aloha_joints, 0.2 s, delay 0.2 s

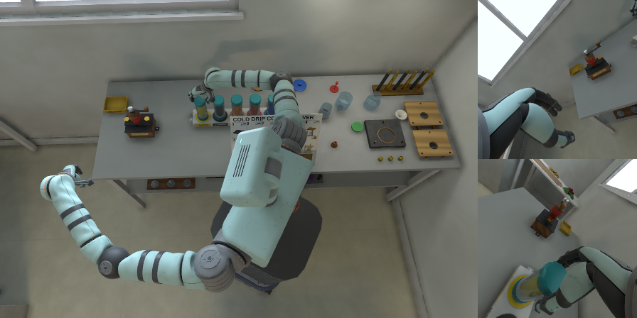R joints 33 67 -40 84 84 -54 20, 519 -401 176, -6 -2 -100, 97 25 -6, 65, tips 12 0 105, 18 78 105, 4 78 105. L joints 71 42 -42 61 96 -80 15, 651 193 359, 0 0 -100, -83 56 0, 40, tips 13 -13 105, 18 -66 105, 4 -65 105. Torso joints 350. Base. Camera -52 251 1419, 19 -35 -92, -88 -47 -1
[1.239, 0.725, -0.728, 1.063, 1.673, -1.395, 0.260, 0.50, 0.013, -0.013, 0.105, 0.018, -0.066, 0.105, 0.004, -0.065, 0.105, 0.580, 1.170, -0.697, 1.474, 1.471, -0.947, 0.345, 0.81, 0.012, 0.000, 0.105, 0.018, 0.078, 0.105, 0.004, 0.078, 0.105, 0.350, 0.000, 0.000, 0.000]

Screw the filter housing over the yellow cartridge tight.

[1.238, 0.726, -0.728, 1.067, 1.673, -1.396, 0.262, 0.50, 0.013, -0.013, 0.105, 0.018, -0.066, 0.106, 0.004, -0.065, 0.105, 0.557, 1.140, -0.625, 1.354, 1.815, -0.948, -0.266, 0.68, 0.013, 0.008, 0.104, 0.017, 0.075, 0.105, 0.003, 0.075, 0.105, 0.350, 0.000, 0.000, 0.000]
